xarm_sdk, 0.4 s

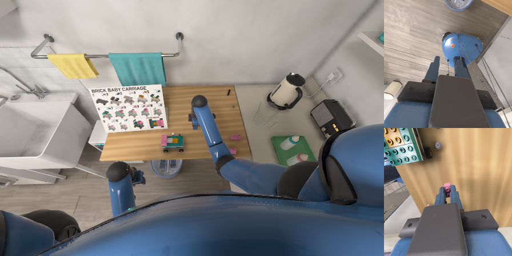R 536 -106 101, 2 8 -100, 99 -12 1, 15. L 265 234 91, 0 0 -100, 0 -100 0, 40. Base. Head -10 59. Camera 97 -11 833, 51 -9 -86, -17 -99 0
right.set_servo_cartesian([536.4, -106.5, 101.2, 179.5, -4.4, 82.9])
right.set_gripper_position(132)
left.set_servo_cartesian([264.7, 234.0, 90.8, -180.0, 0.0, 0.1])
left.set_gripper_position(365)
base.move(0.0, 0.0, 0.0)
head.move(-9.9, 59.1)

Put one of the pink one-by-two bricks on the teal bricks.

right.set_servo_cartesian([485.7, -4.9, 132.7, 179.9, -4.4, 82.3])
right.set_gripper_position(0)
left.set_servo_cartesian([264.7, 233.9, 90.9, -180.0, 0.0, 0.1])
base.move(0.1, 0.0, 0.0)
head.move(-10.0, 59.1)
